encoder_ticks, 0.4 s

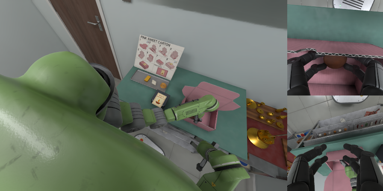R joints -2 -68 54 130 140 117 53, 304 -192 946, 37 0 -93, 0 100 1, 43, tips 19 -29 147, 18 30 147, -18 29 147, -18 -29 147. L joints -35 26 9 67 134 128 95, 490 -94 814, 0 1 -100, -25 97 1, 42, tips 19 29 131, 18 -29 133, -18 -29 133, -18 30 133. Torso joints 724. Base. Camera 83 41 1553, 38 32 -87, 64 -77 0
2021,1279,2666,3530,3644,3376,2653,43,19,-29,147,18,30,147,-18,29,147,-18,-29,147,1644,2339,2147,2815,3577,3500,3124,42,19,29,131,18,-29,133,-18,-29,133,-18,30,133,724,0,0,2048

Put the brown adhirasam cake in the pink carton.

2022,1279,2666,3530,3644,3376,2652,42,19,-29,147,18,29,147,-18,30,147,-18,-29,147,1645,2338,2140,2814,3589,3482,3135,42,19,30,131,18,-30,134,-18,-30,133,-18,31,134,724,0,0,2048
